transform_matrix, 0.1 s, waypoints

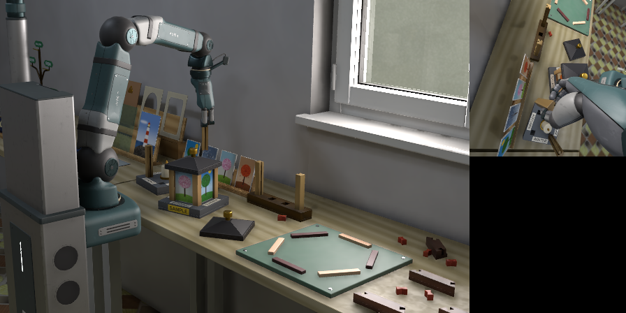R 522 159 237, 28 54 -80, -36 -71 -61, 12, tips 17 46 120, 23 72 98, 5 74 103. Base. Camera -761 -1630 710, 60 76 -26, 79 -62 1
matrix: 0.891 -0.359 0.279 0.522 -0.454 -0.710 0.538 0.159 0.005 -0.606 -0.796 0.237; gripper: 0.012; thumb: 0.017 0.046 0.120; index: 0.023 0.072 0.098; middle: 0.005 0.074 0.103
base: 0.000 0.000 0.000

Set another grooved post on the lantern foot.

matrix: 0.980 -0.158 0.124 0.502 -0.201 -0.781 0.591 0.245 0.004 -0.604 -0.797 0.193; gripper: 0.000; thumb: 0.018 0.054 0.116; index: 0.023 0.071 0.097; middle: 0.005 0.073 0.103
